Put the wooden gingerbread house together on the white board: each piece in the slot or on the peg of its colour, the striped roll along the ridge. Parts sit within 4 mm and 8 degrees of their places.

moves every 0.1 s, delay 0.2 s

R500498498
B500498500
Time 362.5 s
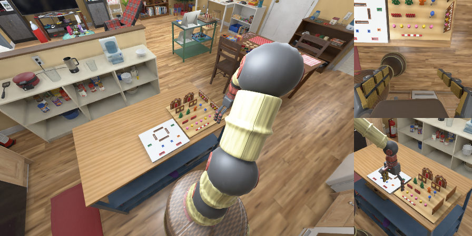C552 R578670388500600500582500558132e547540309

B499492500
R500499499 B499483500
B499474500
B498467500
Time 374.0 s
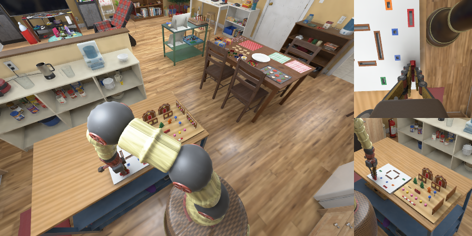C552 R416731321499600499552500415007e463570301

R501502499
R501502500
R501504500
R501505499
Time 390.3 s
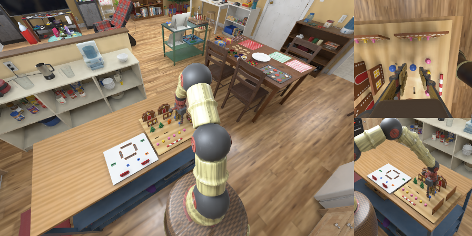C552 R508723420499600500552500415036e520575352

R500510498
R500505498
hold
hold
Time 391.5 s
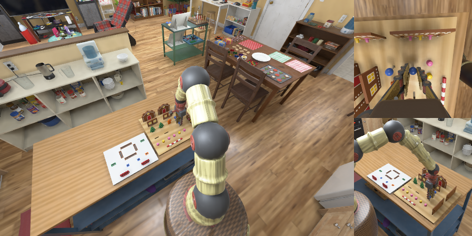C552 R508728420499600500552500415021e519578354

hold
R500491499
R499485498
R492481492
R484483483
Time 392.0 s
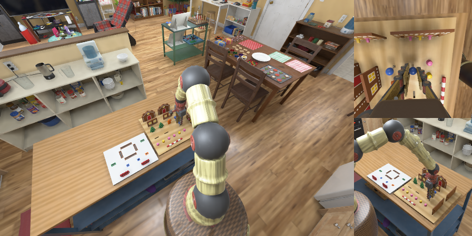C552 R508727420499600500552500415021e520577353

R473485473
R465487466
R461490463
R460493462
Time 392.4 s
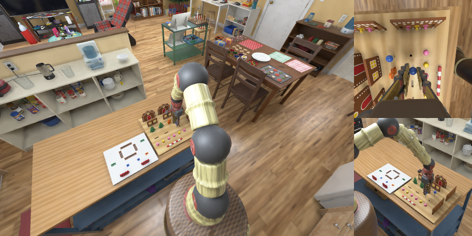C552 R500720412499600500552501415021e516571347

R460495462
R460495462
R461496462
R461497462
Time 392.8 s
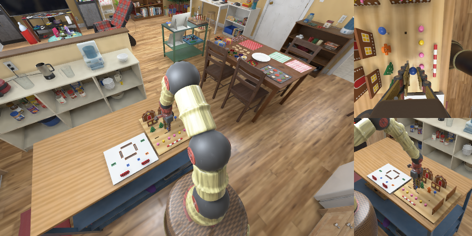C552 R483718397500600500552500415021e507565339

R460497462
R460497462
R461497462
R461497463
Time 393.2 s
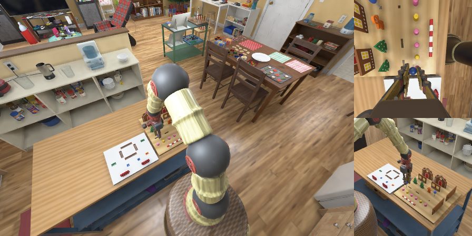C552 R464717379500600500552500415021e496561328

R461497463
R461498463
R461498463
R461498463
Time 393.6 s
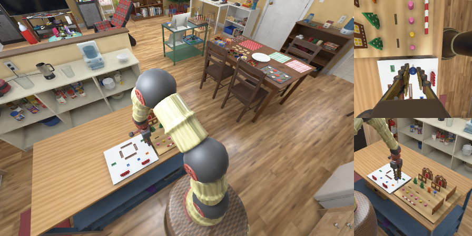C552 R449716366500600500552500415021e489560322

R461499463
R461501463
R463502465
R466503468
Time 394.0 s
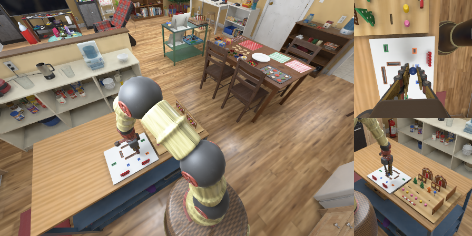C552 R432716350500600500552500415021e480561314

R472506474
R478508480
R488509488
R495508495
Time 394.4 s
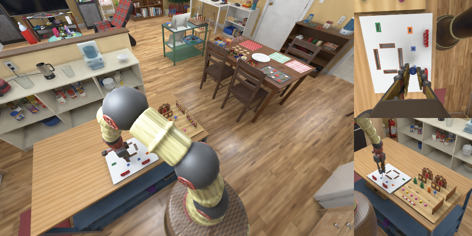C552 R419719338500600500552500415021e472563308

R500505498
hold
hold
hold
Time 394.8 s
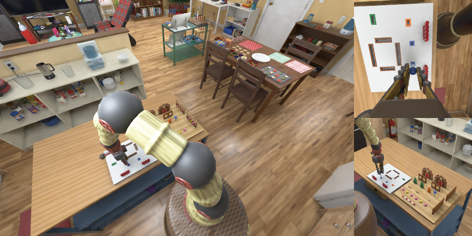C552 R416722336499600500552500415021e469566307

hold
R502499501
hold
hold
R502498500
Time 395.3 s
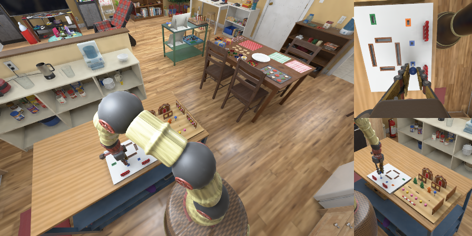C552 R416722336499600500552500415021e468566307

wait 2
R502499499
R502501499500500499500
R502502499
R501501500
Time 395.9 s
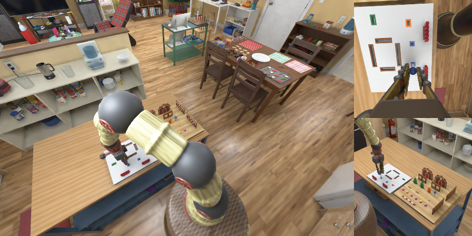C552 R416723336499600500552500415021e469566307

R501501500
R501502500
R502503499
R502503499
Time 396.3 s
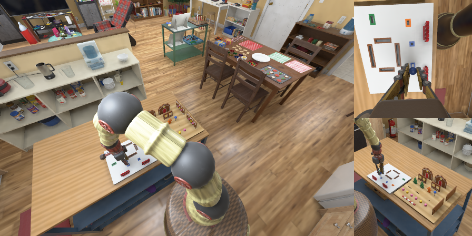C552 R416724336500600500552500415021e468567307

R501504500
R501505500
R502503500
hold
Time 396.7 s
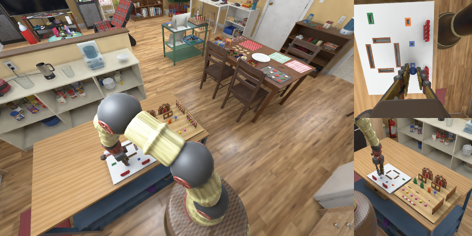C552 R416726336500600500552500415021e466569308

hold
hold
hold
R501498499500500500515
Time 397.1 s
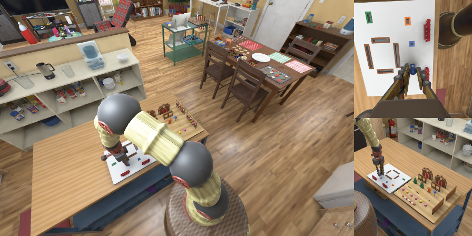C552 R417727336500600500552500415021e466569308

hold
hold
hold
hold
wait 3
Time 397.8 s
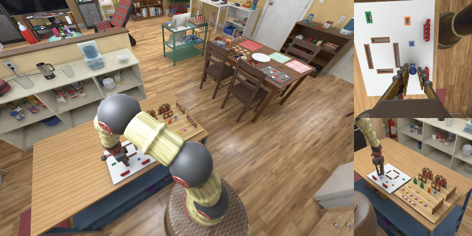C552 R416727336500600500552500415029e466569308

hold
hold
R502491500
R502484500
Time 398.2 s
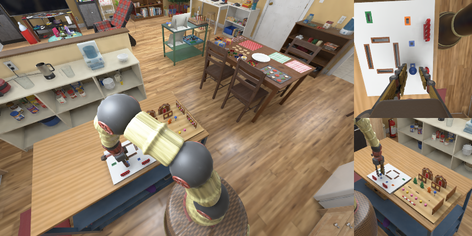C552 R416727336500600500552500415036e466569308

R502479502
R506479506500500500490
R510479518
R517482530
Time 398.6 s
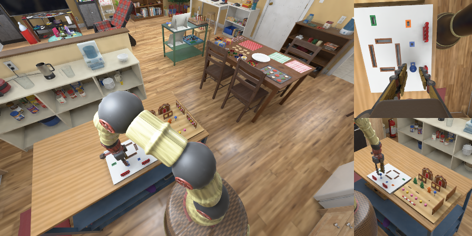C552 R417720337499600500552500415036e470565307

R521485539
R524488544
R525491545
R525492545
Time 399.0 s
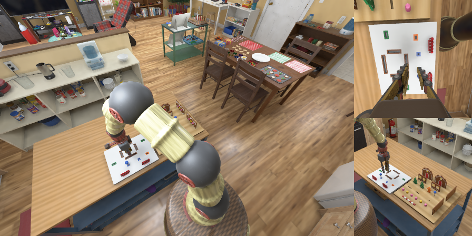C552 R424714350499600499552500415026e475562311

R525493545
R524494545501500500500
R525495545
R525496545501500500500
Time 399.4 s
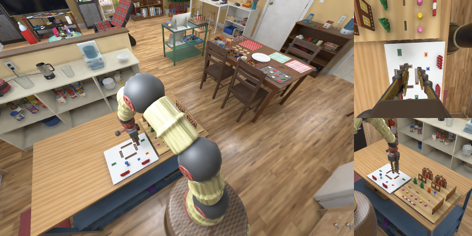C552 R434712369499600499552500415026e482562320

R525496546
R524497545
R523499543
R522501539501500500500
